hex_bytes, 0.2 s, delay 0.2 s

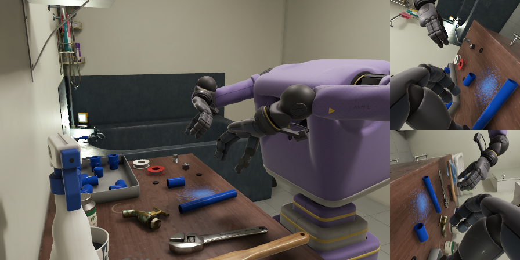R -9 218 888, -56 74 -38, 38 -17 -91, 50, tips 17 7 106, 26 73 107, 7 73 107. L 82 232 662, -47 87 -14, 53 16 -83, 49, tips 17 -8 106, 26 -72 106, 7 -72 106. Camera 1172, 0 23 97, 100 0 0

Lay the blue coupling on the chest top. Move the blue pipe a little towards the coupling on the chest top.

done
